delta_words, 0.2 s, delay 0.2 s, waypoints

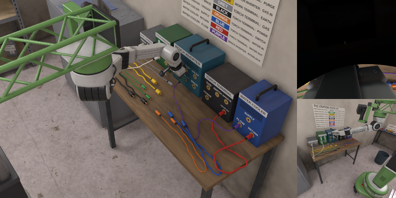R 165 1201 1433, 30 94 19, 56 -1 -83, 13. Base. Camera 2085, -1 68 73, 100 2 0

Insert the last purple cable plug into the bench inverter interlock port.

R right 8 away 6 tipaway 0 close 13 B500500500
